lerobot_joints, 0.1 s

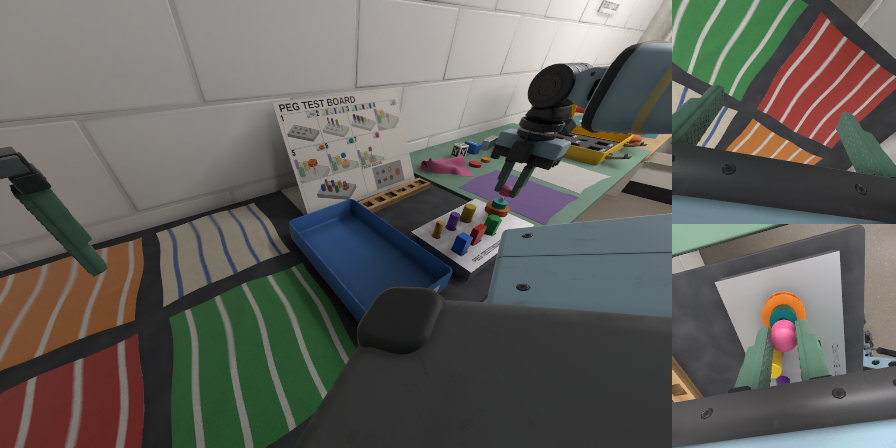R joints 91 135 -65 98 112 -87 -102, 151 -696 109, 1 -1 -100, -94 35 -1, 23. L joints 155 11 -83 88 120 -103 82, 432 -2 239, 0 0 -100, 0 100 0, 110. Torso joints 296. Base. Head -54 37. Camera 198 -71 371, 46 -65 -60, -81 -58 0
{"right_j1.pos": 91.5, "right_j2.pos": 135.4, "right_j3.pos": -65.1, "right_j4.pos": 98.3, "right_j5.pos": 112.3, "right_j6.pos": -86.9, "right_j7.pos": -101.8, "right_grip.pos": 21, "left_j1.pos": 154.5, "left_j2.pos": 11.3, "left_j3.pos": -82.6, "left_j4.pos": 87.9, "left_j5.pos": 120.2, "left_j6.pos": -103.1, "left_j7.pos": 82.2, "left_grip.pos": 100, "t1.pos": 296.4, "forward.pos": 0.0, "left.pos": 0.0, "turn_left.pos": 0.0, "pan.pos": -54.5, "tilt.pos": 37.2}

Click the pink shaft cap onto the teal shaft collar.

{"right_j1.pos": 91.6, "right_j2.pos": 135.3, "right_j3.pos": -65.5, "right_j4.pos": 98.5, "right_j5.pos": 112.1, "right_j6.pos": -86.5, "right_j7.pos": -101.7, "right_grip.pos": 0, "left_j1.pos": 154.5, "left_j2.pos": 11.2, "left_j3.pos": -82.6, "left_j4.pos": 87.9, "left_j5.pos": 120.2, "left_j6.pos": -103.1, "left_j7.pos": 82.2, "left_grip.pos": 100, "t1.pos": 296.4, "forward.pos": 0.0, "left.pos": 0.0, "turn_left.pos": 0.0, "pan.pos": -54.4, "tilt.pos": 37.2}
